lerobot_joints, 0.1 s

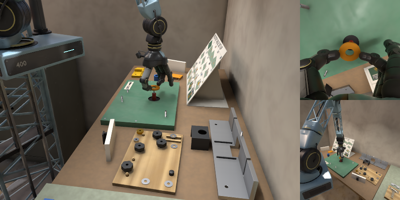R joints -42 39 6 122 -10 20 -25, 425 397 87, 0 0 -100, 14 99 0, 46, tips 0 -37 159, 30 94 177, 0 32 161, -30 95 177. Torso joints 586. Base. Camera 943 -490 518, -47 77 -44, 86 52 -1
{"j1.pos": -42.3, "j2.pos": 39.4, "j3.pos": 5.8, "j4.pos": 121.7, "j5.pos": -10.3, "j6.pos": 19.5, "j7.pos": -25.3, "grip.pos": 30, "thumb_x.pos": 0.0, "thumb_y.pos": -36.6, "thumb_z.pos": 159.3, "index_x.pos": 30.3, "index_y.pos": 94.4, "index_z.pos": 176.5, "middle_x.pos": 0.0, "middle_y.pos": 32.4, "middle_z.pos": 160.5, "ring_x.pos": -30.3, "ring_y.pos": 94.7, "ring_z.pos": 176.6, "t1.pos": 586.1, "forward.pos": 0.0, "left.pos": 0.0, "turn_left.pos": 0.0}

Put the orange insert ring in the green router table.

{"j1.pos": -43.1, "j2.pos": 41.6, "j3.pos": 5.2, "j4.pos": 121.3, "j5.pos": -10.7, "j6.pos": 17.6, "j7.pos": -24.8, "grip.pos": 20, "thumb_x.pos": 0.0, "thumb_y.pos": -32.2, "thumb_z.pos": 157.7, "index_x.pos": 30.3, "index_y.pos": 94.2, "index_z.pos": 176.6, "middle_x.pos": 0.0, "middle_y.pos": 25.8, "middle_z.pos": 158.6, "ring_x.pos": -30.3, "ring_y.pos": 94.6, "ring_z.pos": 176.7, "t1.pos": 586.2, "forward.pos": 0.2, "left.pos": 0.0, "turn_left.pos": 0.0}
